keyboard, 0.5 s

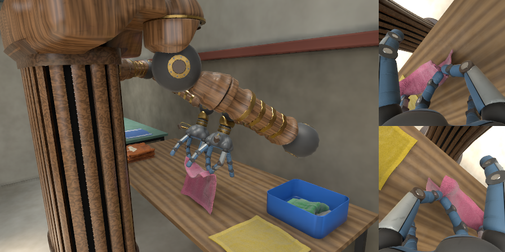R 80 452 1083, -36 91 -21, -44 3 90, 1, tips 0 -11 176, 115 0 177, -1 9 175, -129 0 171. L -10 451 1245, -34 90 -28, -56 5 83, 0, tips 0 12 175, 116 0 177, -1 -8 173, -129 0 171. Base. Camera 649, -1 22 98, 100 4 0

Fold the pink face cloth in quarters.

R> a28 r23 w23 q4 x1 L> a39 r23 w18 i1 q1
